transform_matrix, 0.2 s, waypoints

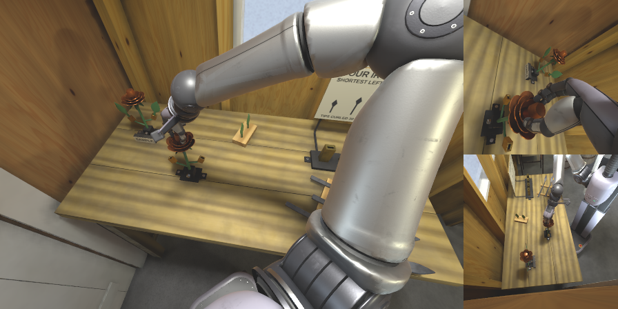R 490 -96 1063, -2 0 -100, 98 20 -2, 29, tips 13 18 104, 19 60 105, 5 60 106, -8 34 55. Base. Head -31 53. Camera 114 -39 1443, 52 -31 -80, -51 -86 0
matrix: -0.204 0.979 -0.021 0.490 0.979 0.204 0.000 -0.096 0.005 -0.021 -1.000 1.063; gripper: 0.029; thumb: 0.013 0.018 0.104; index: 0.019 0.060 0.105; middle: 0.005 0.060 0.106; ring: -0.008 0.034 0.055
base: 0.000 0.000 0.000
head: -0.534 0.919

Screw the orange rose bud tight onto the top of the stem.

matrix: -0.710 0.704 -0.006 0.492 0.704 0.710 0.005 -0.099 0.007 -0.001 -1.000 1.063; middle: 0.005 0.060 0.105
